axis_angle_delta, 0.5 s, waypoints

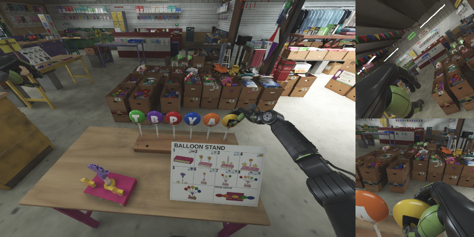R 699 -266 230, 19 58 -79, 98 -11 16, 43, tips 15 15 125, 21 73 125, 4 72 126, -12 72 122, -27 90 109. L 519 584 519, 63 14 -77, -75 -16 -64, 22, tips 16 -28 125, 24 -65 126, 6 -66 125, -10 -40 66, -21 -39 60. Base. Camera 109 8 698, 77 6 -63, 8 -100 0

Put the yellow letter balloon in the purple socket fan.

right position: 0.0 0.0 0.0; gripper: 2.5; thumb: 0.1 1.6 -0.3; index: 0.0 -0.9 -0.2; middle: 0.0 -0.2 -0.1; ring: 0.0 -0.3 -0.1; little: 0.0 0.0 0.0
left position: 0.0 0.0 0.0; thumb: 0.0 0.0 0.0; index: 0.0 0.0 0.0; middle: 0.0 0.0 0.0; ring: 0.0 0.0 0.0; little: 0.0 0.0 0.0
base: 0.0 0.0 0.0
